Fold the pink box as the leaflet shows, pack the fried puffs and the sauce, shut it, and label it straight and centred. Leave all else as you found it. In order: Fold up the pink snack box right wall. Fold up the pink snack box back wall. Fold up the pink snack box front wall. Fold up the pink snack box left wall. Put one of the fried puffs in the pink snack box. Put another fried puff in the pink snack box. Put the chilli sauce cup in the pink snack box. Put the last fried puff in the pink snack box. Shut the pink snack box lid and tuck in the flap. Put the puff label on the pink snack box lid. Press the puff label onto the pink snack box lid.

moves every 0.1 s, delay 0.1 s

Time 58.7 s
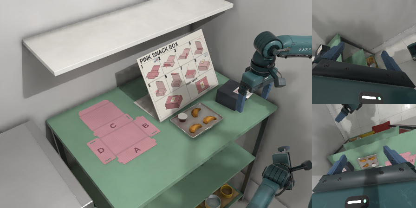C540 R579660441500600500417500444110e652616451 L620717422557553563512571430110e543692327

R495502493496502503500
R492502488493504504500
R489502483489506506500e502506502
R486503478486509507500e502507502
R483501474483511508500e501510502
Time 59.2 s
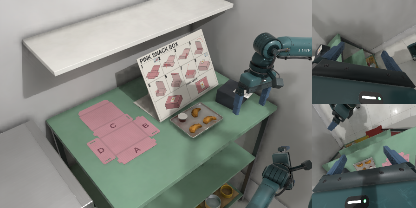C540 R575661434492599487413486452110e652618452 L620717422557553563512571430110e543692327

R480497470479513509500e503514503
R478492468475515509500e503515503
R476486467471518508500e504519503
R474479468467520507500e505521503
R473472471462522506500e505521503
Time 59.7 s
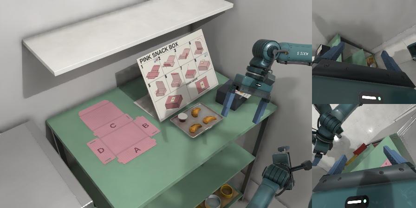C540 R563657418467581451409458492110e653625453 L620717422557553563512571430110e543692327

R473465478459524504500e505523502
R473459488456525501500e505525501
R473453499451526499500e507525501
R475453513447525497500e508528500
R477453529443525495500e508529499
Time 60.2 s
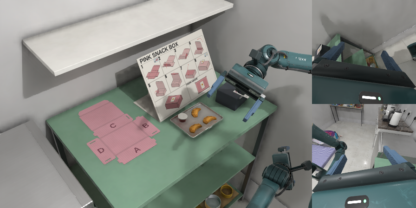C540 R548635411434525429425480563110e656638454 L620717421557553563512571430110e543692327

R481459545440524492500e510526499
R485468559437523491500
R490481572435522491500
R496498580434520491500
R501516585432519492500
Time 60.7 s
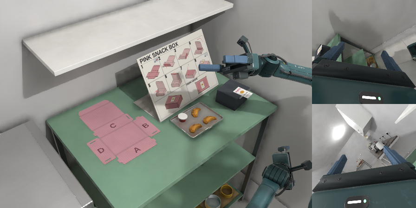C540 R540618441409471471460572557110e661652453 L620717422557553563512571430110e543692327

R508534586431519492500
R515552581431518493500
R522566572432518494500
R528579560433519494500e515524490
R533584545437520494500e515520491
